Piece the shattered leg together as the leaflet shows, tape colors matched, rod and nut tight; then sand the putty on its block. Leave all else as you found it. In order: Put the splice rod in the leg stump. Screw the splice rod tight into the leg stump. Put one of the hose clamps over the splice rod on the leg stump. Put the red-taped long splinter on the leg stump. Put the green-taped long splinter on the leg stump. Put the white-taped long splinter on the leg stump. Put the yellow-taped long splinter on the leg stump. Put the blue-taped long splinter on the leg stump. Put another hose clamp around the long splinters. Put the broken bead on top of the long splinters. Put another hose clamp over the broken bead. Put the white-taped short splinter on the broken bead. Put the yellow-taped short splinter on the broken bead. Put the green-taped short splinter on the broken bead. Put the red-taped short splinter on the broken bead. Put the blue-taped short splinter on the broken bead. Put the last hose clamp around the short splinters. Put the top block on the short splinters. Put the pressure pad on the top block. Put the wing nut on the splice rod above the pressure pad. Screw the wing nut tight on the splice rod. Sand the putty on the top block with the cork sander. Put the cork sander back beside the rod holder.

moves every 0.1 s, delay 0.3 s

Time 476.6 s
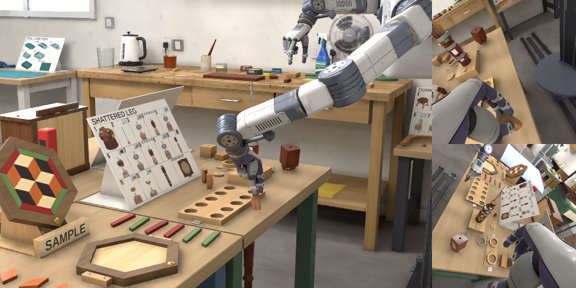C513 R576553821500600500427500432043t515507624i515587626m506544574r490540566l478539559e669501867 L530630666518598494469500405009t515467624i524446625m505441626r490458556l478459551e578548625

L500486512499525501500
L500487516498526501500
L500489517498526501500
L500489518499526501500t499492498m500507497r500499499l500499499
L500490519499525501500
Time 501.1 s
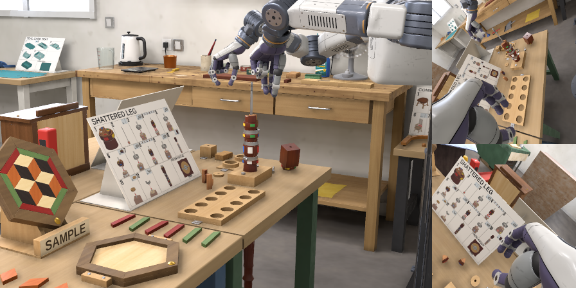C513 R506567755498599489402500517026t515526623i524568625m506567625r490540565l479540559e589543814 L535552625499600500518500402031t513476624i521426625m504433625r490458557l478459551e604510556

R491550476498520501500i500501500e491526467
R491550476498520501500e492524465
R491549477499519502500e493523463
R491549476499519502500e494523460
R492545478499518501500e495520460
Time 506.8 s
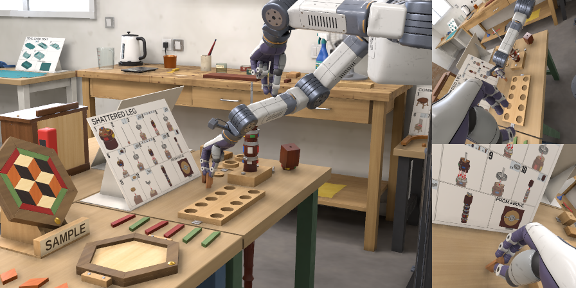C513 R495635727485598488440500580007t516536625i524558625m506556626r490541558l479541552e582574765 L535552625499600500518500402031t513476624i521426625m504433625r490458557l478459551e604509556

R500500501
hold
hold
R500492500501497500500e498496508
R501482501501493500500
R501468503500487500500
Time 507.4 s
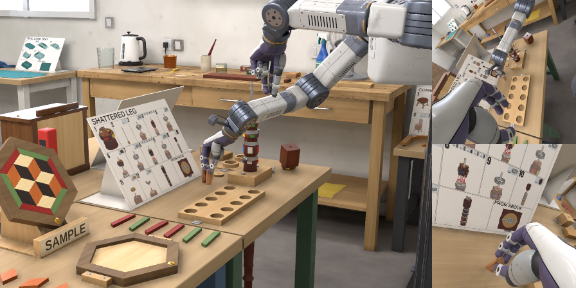C513 R495632728485598488440500580007t516536625i524558625m506556626r490542556l478542551e582573766 L535552625499600500518500402031t513476624i521426625m504433625r490458557l478459551e604509556

R502458505500483499500
R502450507501480499500e498483536
R503448508501479499500e497479536
R503447509501478499500e498477535
R503448509501478499500e499476532
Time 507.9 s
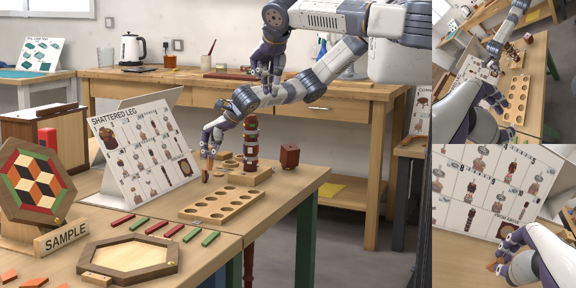C513 R496618729488598487425499567007t516536625i524558625m506556626r490542556l478542551e581570775 L535552625499600500518500402031t513476624i521426625m504433625r490458557l478459551e604510556

R506449512501477499500e501475533
R509453516501476499500e506474537
R515463524501475500500
R520473531501474500500
R526487537500475499500
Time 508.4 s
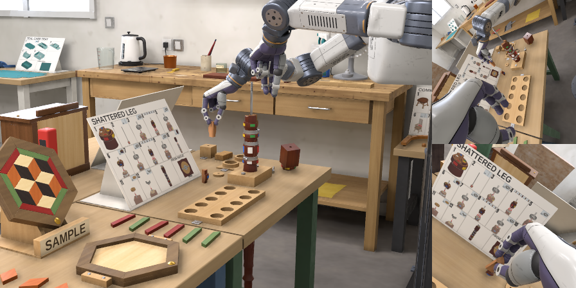C513 R499591734494599486405499532007t516536625i524558625m506556626r490542556l478542551e580558793 L535552625499600500518500402031t513476624i521426625m504433625r490458557l478459551e604509556

R528497541500477499500
R527504539500480500500
R524506535501483500500
R521506528501486500500
R518505523500488500500
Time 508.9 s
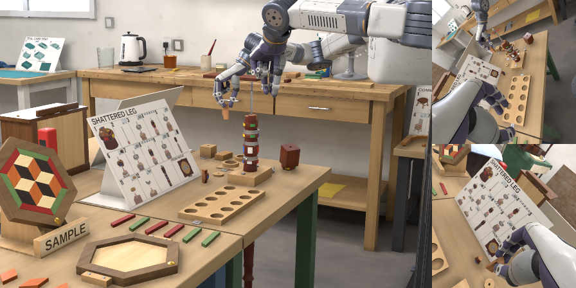C513 R511582752501599486401499489007t516536625i524558625m506556626r490542556l478542551e594547814 L535552626499600500518500402031t513476624i521426625m504433625r490458557l478459551e604509556

R516506513500491500500
R514507504500494500500
R513508495
R511507492
R508506491
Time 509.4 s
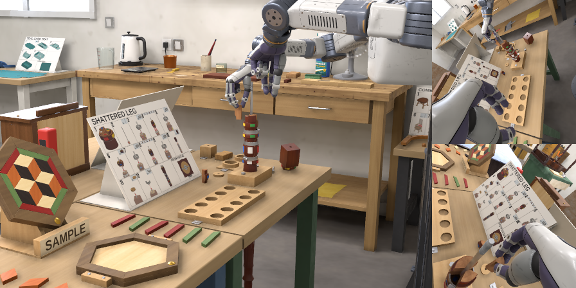C513 R521585763503599488405499467007t516536625i524558625m506556626r490542556l478542551e609541825 L535552625499600500518500402031t513476624i521426625m504433625r490458557l478459551e604509556

R506504494
R503502496
R501501499
hold
hold
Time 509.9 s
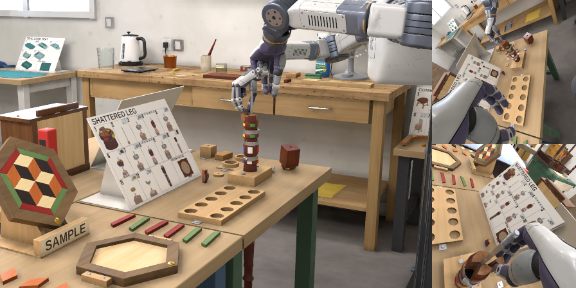C513 R525588760503599488406499466007t516536625i524558625m506556626r490542556l478542551e612542826 L535552625499600500518500402031t513476624i521426625m504433625r490458557l478459551e604509556

hold
R502500498500501500500
R504500497
R504501497500501501500t500510497i499496499m500495497r500501500
R503501497500501501500
R502500497
R502500498
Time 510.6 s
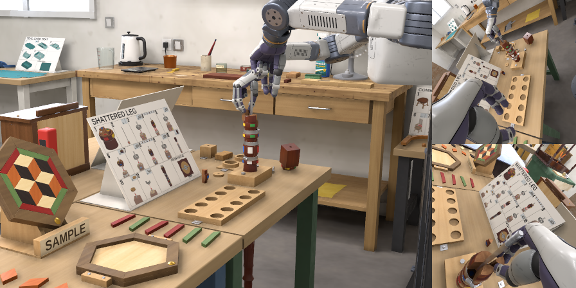C513 R526588759503599488406499467007t516536625i524558625m506556626r490542556l478542551e612542826 L535552625499600500518500402031t513476624i521426625m504433625r490458557l478459551e604509556

R501501499
hold
R500501500
hold
hold
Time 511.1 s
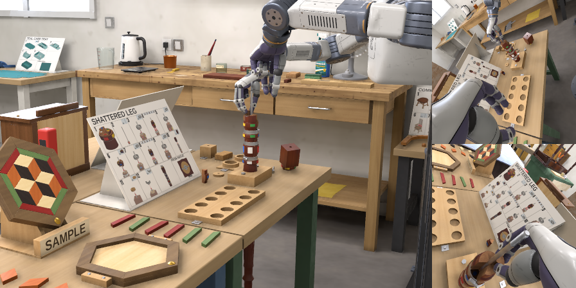C513 R527588758502599488405498468007t516536625i524559626m507557626r490543556l478542551e612543826 L535552625499600500518500402031t513476624i521426625m504433625r490458557l478459551e604509556

hold
R501500499
R501500498499500499500t500508498l500500501
R501500498499500498500t500507498i500496499m499495498r500500501
R501499499499500498500t500506498i500497499l501499502
R501500499499500499500m500496498r500499502
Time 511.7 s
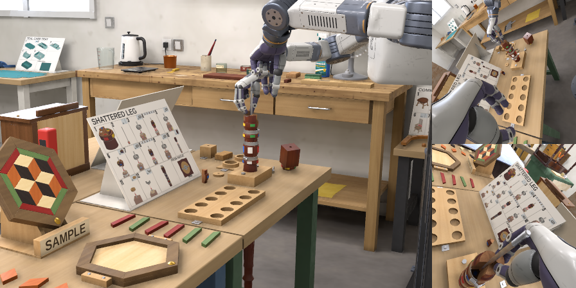C513 R528589757502599488405498468007t516536625i524559626m507557626r490543556l478542551e613543826 L535552625499600500518500402031t513476624i521426625m504433625r490458557l478459551e604509556

Rt500505498l501499502
Rr500499502
hold
Rl500500501
Rt500497500i500501500m500499500l501500500
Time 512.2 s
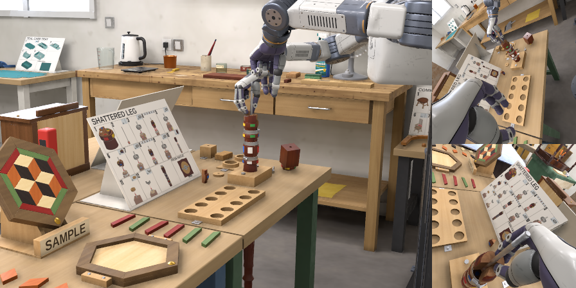C513 R528589757504599486405499468007t516535624i524558626m506557626r490542559l479541553e612543826 L535552626500600500518500402031t513476624i521426625m504433625r490458557l478459551e604509556

Rt500495501m500500501r500500499
Rt501495501i500501500m500499500
Rt500495501i500501500m500500499
Rt499495500i500501500
Rt499496501i500501500m500499500
Rt499496500i500501500m500499500
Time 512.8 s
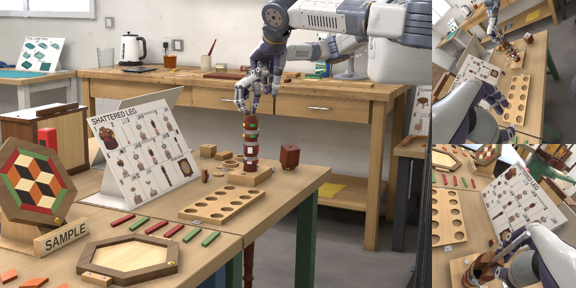C513 R528589757504599486405499468013t516531625i525560626m506558626r490541559l479541554e612543826 L535552626500600500518500402031t513476624i521426625m504433625r490458557l478459551e604509556

Rt499495500i500501500
Ri500501500
Rt499495500i500501500
Rt499495500i500501500
Rt499495500i500502500
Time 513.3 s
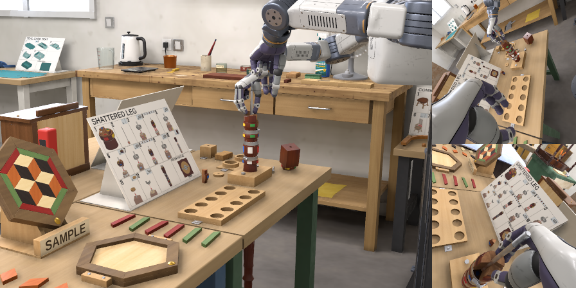C513 R528589757504599486405499468021t515524626i525561626m506558626r490541559l479540554e612543826 L535552626500600500518500402031t513476624i521426625m504433625r490458557l478459551e604509556

Rt499495500
Rt498487499i500505501
Rt498488499i501506501
Rt499491499i501505501
Ri501505500
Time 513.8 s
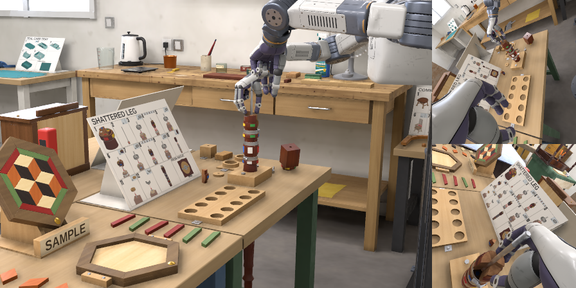C513 R528589757504599486405499468030t513516626i525564626m506558626r490541559l479540554e612543826 L535552626500600500518500402031t513476624i521426625m504433625r490458557l478459551e604509556

Ri501505500
Ri501505500
Ri501506500
Ri501506500
Ri501506500
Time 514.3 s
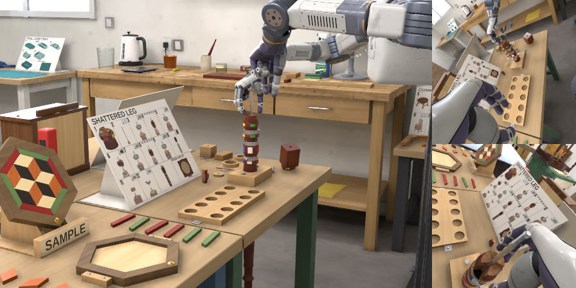C513 R528589757504599486405499468045t512505625i526573627m506558626r490541559l479540554e612543826 L535552626500600500518500402031t513476624i521426625m504433625r490458557l478459551e604509556

Ri501506500
Ri501505500
Ri500505500
Ri500504499
R500502500
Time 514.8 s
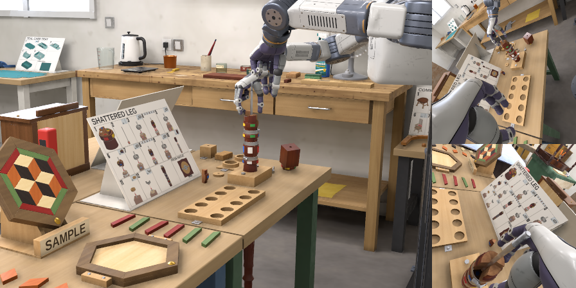C513 R528589757504599486405499468050t512505624i528582627m506558626r490541559l479540554e612543826 L535552626500600500518500402031t513476624i521426625m504433625r490458557l478459551e604509556

R500504500
R501504500
R501504500
R500504500e500498501
R500504499
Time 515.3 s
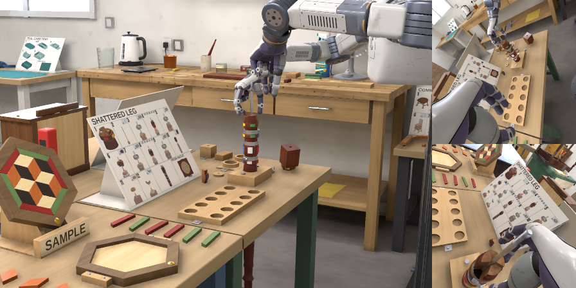C513 R528590757504599486405499468052t512505624i528586626m506558626r490541559l479540554e612543825 L535552625499600500518500402031t513476624i521426625m504433625r490458557l478459551e604509556

R500503499
R501504499
R501504500
R501504500
R500504500
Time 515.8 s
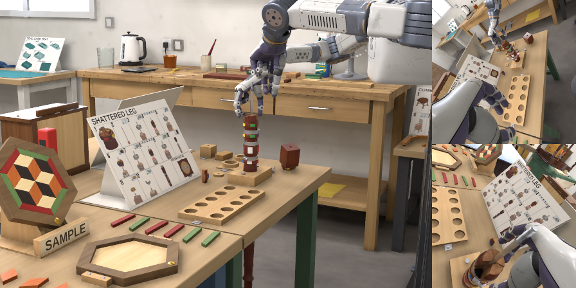C513 R528591757504599486405499468052t512505624i528587626m506558626r490541559l479540554e612543825 L535552625499600500518500402031t513476624i521426625m504433625r490458557l478459551e604509556

R500503499
hold
hold
hold
Rm500504500
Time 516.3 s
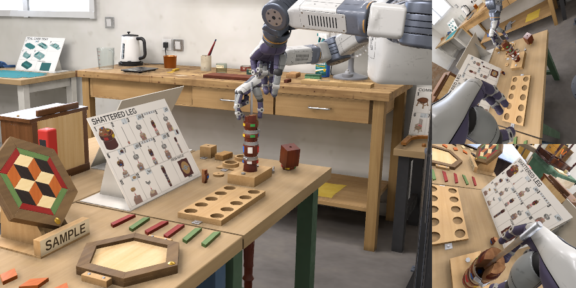C513 R528593757504599486405499468052t512505624i528587626m506558626r490541559l479540554e612544825 L535552625500600500518500402031t513476624i521426625m504433625r490458557l478459551e604509556

Rm501504500
hold
Rm501504499
Rm500504500
hold
Ri497501500m498501500
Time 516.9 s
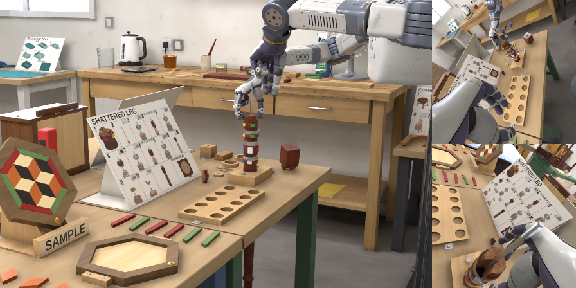C513 R528593757504599486405499468055t512505624i528587626m507562626r490541559l479540554e612544825 L535552625499600500518500402031t513476624i521426625m504433625r490458557l478459551e604509556

Rm498501500
Rt499500500i497501500
Ri497501500m499501500
Ri497501500m499500500
Ri497500500
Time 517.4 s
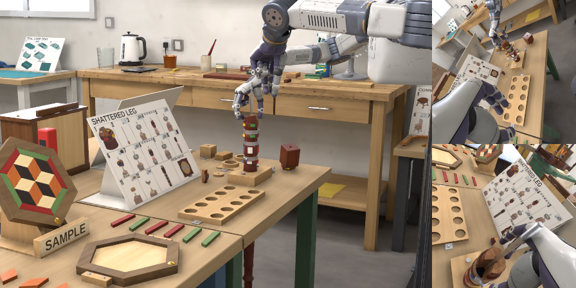C513 R528593757504599486405499468057t512505624i525587626m505566626r490541559l479540554e612544825 L535552625499600500518500402031t513476624i521426625m504433625r490458557l478459551e604509556

hold
R500499501
R500498501
R499497501
R499495500
R499493500
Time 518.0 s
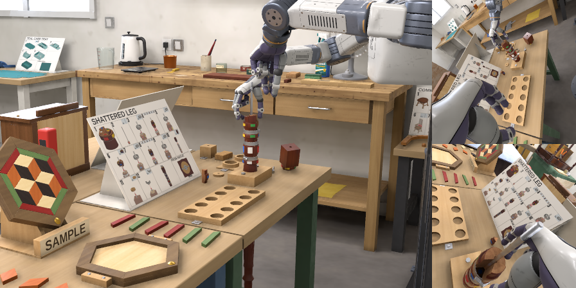C513 R528593757504599486405499468057t511505624i521588626m504566626r490541559l479540554e612544825 L535552625499600500518500402031t513476624i521426625m504433625r490458557l478459551e604509556

R500491500
R500491501
R500492500
R500494500
hold
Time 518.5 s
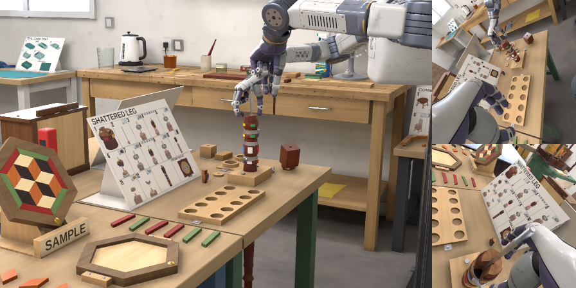C513 R528590757504599486405499468057t511505624i521588626m504566626r490541559l479540554e612543826 L535552625499600500518500402031t513476624i521426625m504433625r490458557l478459551e604509556

hold
hold
R496494504500499500500
R494488508501497500500
R499483513501496501500
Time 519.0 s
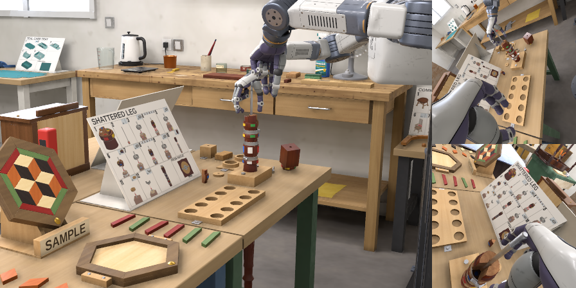C513 R528588757504599486405499468057t511505624i521588626m504566626r490541559l479540554e612542826 L535552625499600500518500402031t513476624i521426625m504433625r490458557l478459551e604509556

R509482516501495501500
R525481521502494501500
R538481524502494500500
R545481525502493500500
R546481525502493501500
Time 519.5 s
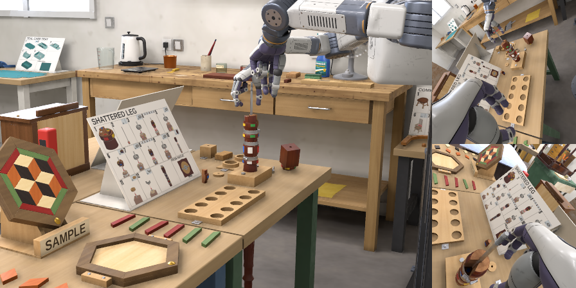C513 R528582762504599487407499463057t511505624i521588626m504566626r490541559l479540554e614537828 L535552625500600500518500402031t513476624i521426625m504433625r490458557l478459551e604509556

R546481525502493501500
R546481526502492501500
R545481525502492500500
R546481525502493500500e553446488
R547481526502493501500
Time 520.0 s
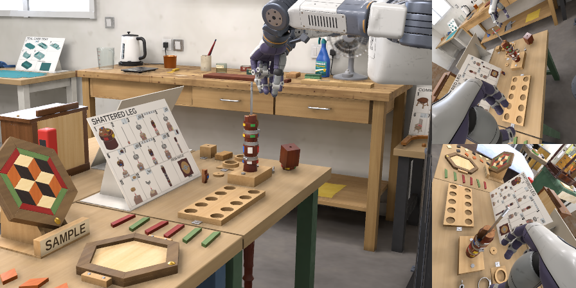C513 R550572775503600492412499452057t511505624i521588626m504566626r490541559l479540554e638517836 L535552626499600500518500402031t513476624i521426625m504433625r490458557l478459551e604509556

R546481526502493501500
R544482525502493501500
R541484523501493501500
R535486520501494500500
R530488518501495500500
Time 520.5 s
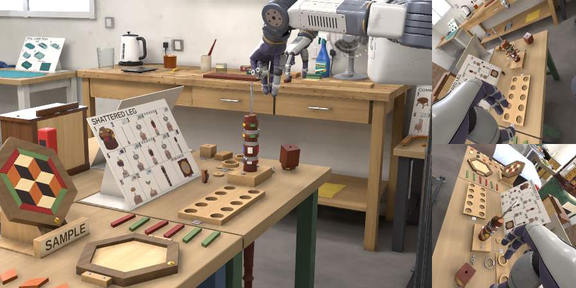C513 R573562789502600497419499441057t511505624i521588626m504566626r490541559l479540554e665490828 L535552625499600500518500402031t513476624i521426625m504433625r490458557l478459551e604509556

R525490515501496500500
R520492512501496500500
R515494509
R511496506500498499500
R506498503
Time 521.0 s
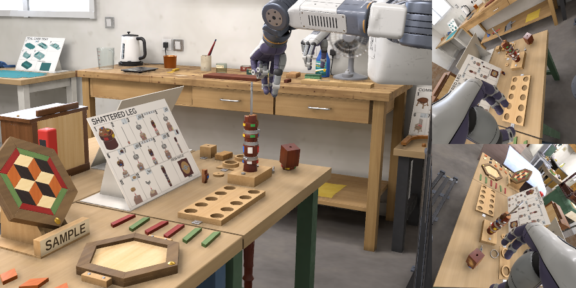C513 R591554798500600499425499433057t511505624i521588626m504566626r490541559l479540554e685485816 L536552625499600500518500402031t513476624i521426625m504433625r490458557l478459551e604509556

hold
R500500500500500500500
hold
R500500500
B500502500
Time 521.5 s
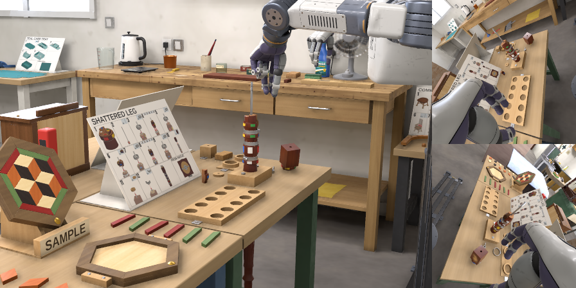C513 R596552801500600500428500431057t511505624i521588626m504566626r490541559l479540554e690485812 L535552625499600500518500402031t513476624i521426625m504433625r490458557l478459551e604509556

B502508500
B506516500
B510525500
B512533500
B514541500
B517547500
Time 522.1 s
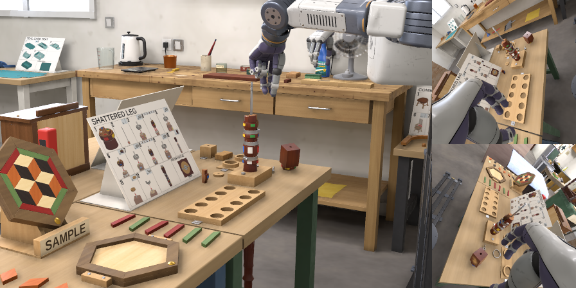C513 R594553798500600499428499431057t511505624i521588626m504566626r490541559l479540554e688485809 L534552622499600499518499402031t513476624i521426625m504433625r490458557l478459551e602509553

B519552500
B520556500
B522560500
B523563500
B523564500
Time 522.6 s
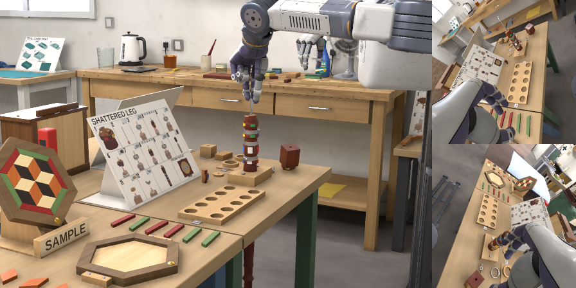C513 R581552773500600500428500431057t511505624i521588626m504566626r490541559l479540554e676485787 L521552597499600500518500402031t513476624i521426625m504433625r490458557l478459551e591509531

B523564500
B523563500
B522560501
R500501502 B521558501
B519553500
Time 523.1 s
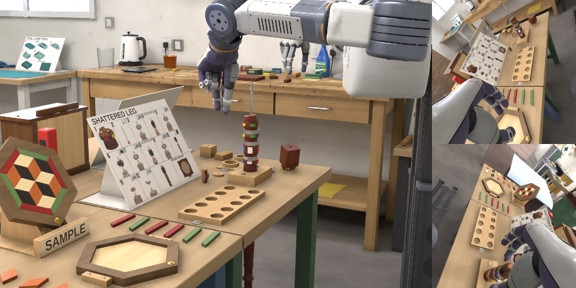C513 R564552740500600500428500431057t511505624i521588626m504566626r490541559l479540554e659485754 L503552564499600500518500402031t513476624i521426625m504433625r490458557l478459551e573509498

B517547500
B515541500
B512533500
B510526500
B507518500
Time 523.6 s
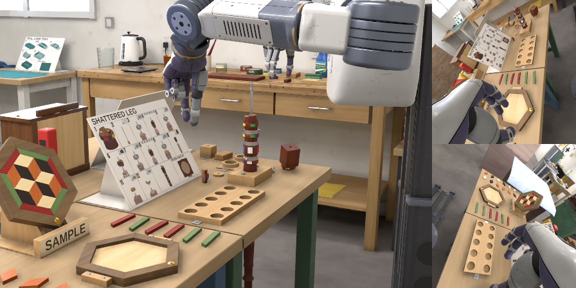C513 R548552712500600500428500431057t511505624i521588626m504566626r490541559l479540554e643485726 L488553536500600500518500402031t513476624i521426625m504433625r490458557l478459551e558509469

B503509500
hold
hold
hold
hold
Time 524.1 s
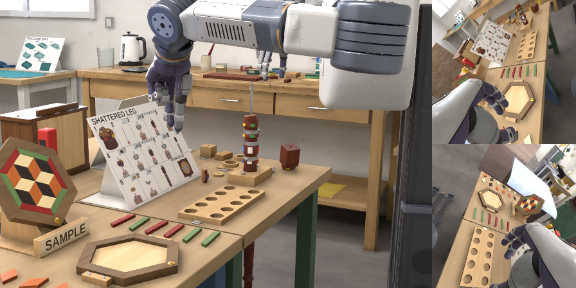C513 R543552702500600500428500431057t511505624i521588626m504566626r490541559l479540554e637485714 L483553526500600500518500402031t513476624i521426625m504433625r490458557l478459551e552509457

hold
hold
hold
hold
hold
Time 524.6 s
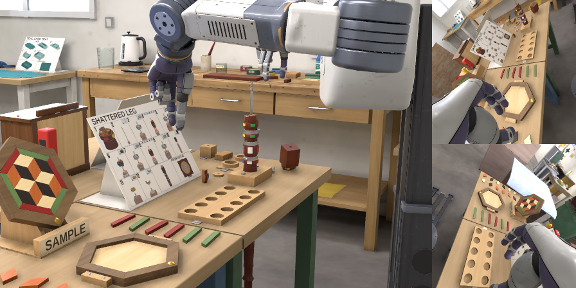C513 R543553703500600500428500431057t511505624i521588626m504566626r490541559l479540554e637485714 L483552527500600500518500402031t513476624i521426625m504433625r490458557l478459551e552509457

hold
Rt501500500i501501500m500506500r500500502l500500501
Rt503499500i502501500m501516500
Rt503493500i502508500m501523500l500499502
Rt503484499i501514500m501527500r500500502
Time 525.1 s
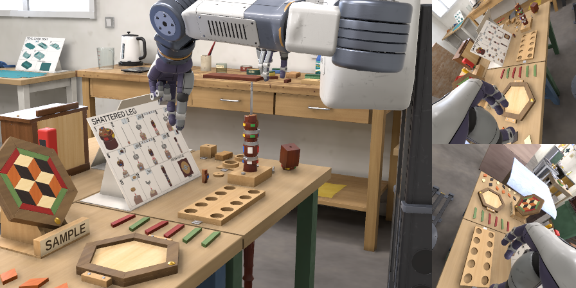C513 R543553703500600500428500431057t511505624i521588626m504566626r490541559l479540554e637485714 L483552527499600500518500402031t513476624i521426625m504433625r490458557l478459551e552509457

Rm501520500l500500502
Rt501491498i500506499m501516499r500500502l500500502
Ri501504499r500500502
Rr500500502l500500502
Rr500500502
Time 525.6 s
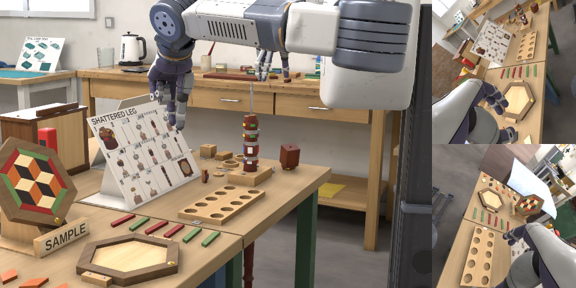C513 R543553703500600500428500431096t515490624i523602626m506599626r490541562l478540556e637485714 L483552527499600500518500402031t513476624i521426625m504433625r490458557l478459551e552509457

Rm500501500
Rr500499501l501500501
hold
Rr500499501l500499501
hold
R499501501500501499500t500514502i500489501m500491500 L500500500500501500500
R498504505499505495500t500518502i500485501m500488500 L500500500500506500500
R495508510498509491500t500516501i500487500m500488500 L499500499500511500500
